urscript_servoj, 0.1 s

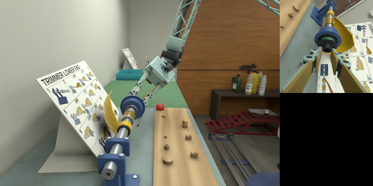R joints 1 52 110 110 56 146, 912 244 114, 46 77 -45, 71 -1 71, 28. Torso joints 147. Base. Camera 833 904 347, 9 -96 -28, -100 -9 -1
servoj([0.0207, 0.9084, 1.9221, 1.9255, 0.9747, 2.5547])
rq_move(215)
set_torso([0.147])
set_base([0.000, 0.000, 0.0000])

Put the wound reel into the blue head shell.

servoj([0.0142, 0.9091, 1.9213, 1.9317, 0.9741, 2.5541])
rq_move(230)
set_base([0.000, 0.000, 0.0002])
